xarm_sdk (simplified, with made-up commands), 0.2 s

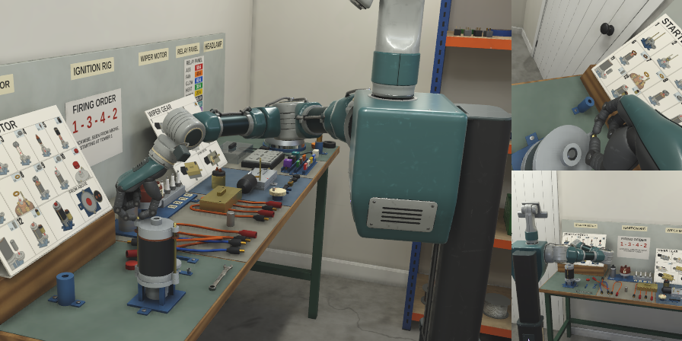R 548 -158 177, 0 0 -100, 93 38 0, 0, tips 18 34 107, 21 54 108, 7 45 64, -10 43 57, -22 42 52. Base. Camera 158 1017 656, 11 -95 -28, -99 -13 4
arm.set_servo_cartesian([547.8, -157.6, 177.2, -180.0, -0.1, 112.2])
arm.set_gripper_position(4)
arm.move_thumb(18.4, 34.0, 106.7)
arm.move_index(21.3, 53.7, 108.1)
arm.move_middle(6.6, 45.2, 63.6)
arm.move_ring(-9.9, 43.1, 56.6)
arm.move_little(-21.6, 41.6, 51.8)
base.move(0.0, 0.0, 0.0)

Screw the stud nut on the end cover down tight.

arm.set_servo_cartesian([547.7, -156.4, 177.1, -180.0, -0.1, 112.2])
arm.set_gripper_position(0)
arm.move_thumb(18.9, 39.5, 103.7)
arm.move_index(20.3, 48.2, 105.1)
arm.move_middle(6.6, 45.2, 62.6)
arm.move_ring(-10.0, 43.0, 56.8)
arm.move_little(-21.6, 41.6, 50.8)
